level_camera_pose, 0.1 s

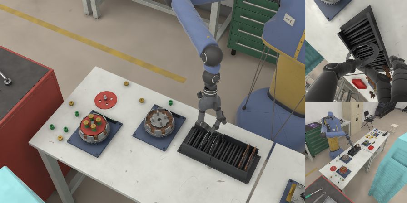R 209 1577 1070, -2 91 -41, 88 21 43, 31, tips 0 4 169, 15 103 172, -15 13 175. Base. Camera 1749, -2 79 62, 100 3 0
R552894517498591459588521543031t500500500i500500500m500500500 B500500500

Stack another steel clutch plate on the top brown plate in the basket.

R551881518498591459588521543016t500509494m500484493
